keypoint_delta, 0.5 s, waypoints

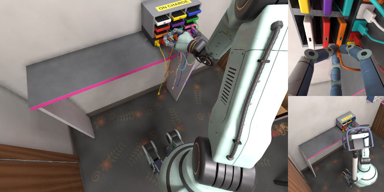R 125 453 593, -61 25 75, -19 88 -44, 4, tips 0 -5 146, 9 10 147, -10 6 147. Base. Head -25 62. Camera 1389, 0 88 47, 100 0 0

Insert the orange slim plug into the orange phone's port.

R496503501503500502503492506t500515491i487485490m515493492 B500500500 E501499
